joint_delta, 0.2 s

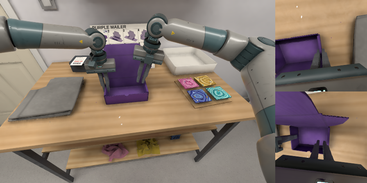R joints 96 34 -81 101 -83 88 -103, 617 -105 98, 8 21 -97, -15 -96 -22, 16. L joints 110 21 -112 92 -71 76 -117, 633 78 45, 0 0 -100, 3 100 0, 8. Torso joints 530. Base. Camera 137 -13 461, 73 -11 -67, -16 -99 0

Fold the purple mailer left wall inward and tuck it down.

R464542536565480404583500 L497500498500499498500492 B500500500
